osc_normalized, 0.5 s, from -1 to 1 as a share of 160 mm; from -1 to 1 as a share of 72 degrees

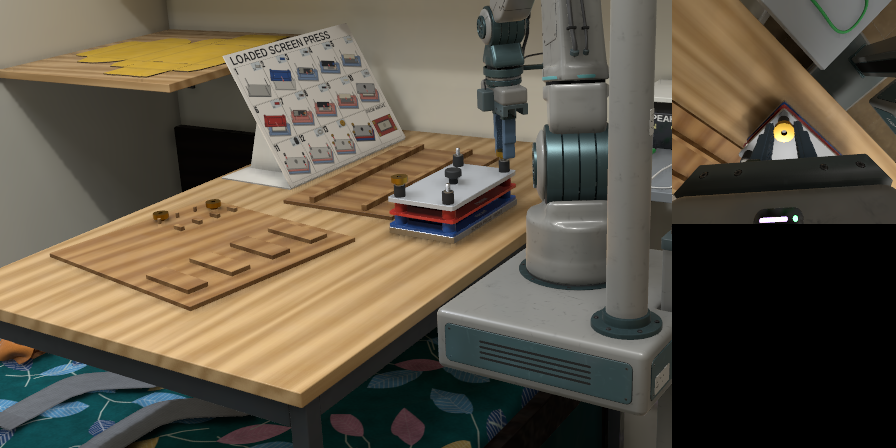R 328 -292 949, 0 0 -100, -75 66 0, 27. Base. Camera -540 1341 1461, 58 -75 -33, -80 -59 -7

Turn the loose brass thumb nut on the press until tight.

[0.001, -0.003, -0.002, -0.001, 0.002, -0.800, 1.00, 0.000, 0.000, 0.000]
